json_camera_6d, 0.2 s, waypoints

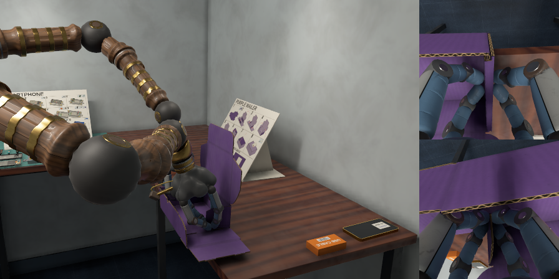R 1 237 1087, 36 88 30, 53 -46 72, 7, tips 0 -12 176, 14 3 178, 1 15 178, -13 0 178. L -95 187 1274, 12 95 30, -90 -2 43, 19, tips 0 19 171, 21 -3 170, 5 -20 169, -15 4 170. Base. Camera 538, 1 -97 -25
{"right": {"position": [0.001, 0.237, 1.087], "rotation": [-0.769, 0.103, 0.630, 0.526, -0.458, 0.717], "gripper": 0.007, "thumb": [0.000, -0.012, 0.176], "index": [0.014, 0.003, 0.178], "middle": [0.001, 0.015, 0.178], "ring": [-0.013, 0.000, 0.178]}, "left": {"position": [-0.095, 0.187, 1.274], "rotation": [-0.413, 0.324, -0.851, -0.902, -0.018, 0.430], "gripper": 0.019, "thumb": [0.000, 0.019, 0.171], "index": [0.021, -0.003, 0.170], "middle": [0.005, -0.020, 0.169], "ring": [-0.015, 0.004, 0.170]}, "base": [0.000, 0.000, 0.000]}

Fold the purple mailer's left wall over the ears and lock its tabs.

{"right": {"position": [0.002, 0.237, 1.084], "rotation": [-0.804, 0.114, 0.584, 0.476, -0.466, 0.746], "gripper": 0.026, "thumb": [0.000, -0.024, 0.178], "index": [0.024, 0.001, 0.179], "middle": [0.000, 0.025, 0.179], "ring": [-0.024, 0.000, 0.179]}, "left": {"position": [-0.095, 0.180, 1.272], "rotation": [-0.412, 0.324, -0.852, -0.903, -0.018, 0.430], "gripper": 0.050, "thumb": [0.000, 0.036, 0.177], "index": [0.039, 0.000, 0.178], "middle": [0.001, -0.036, 0.177], "ring": [-0.034, 0.001, 0.177]}, "base": [0.000, 0.000, 0.000]}
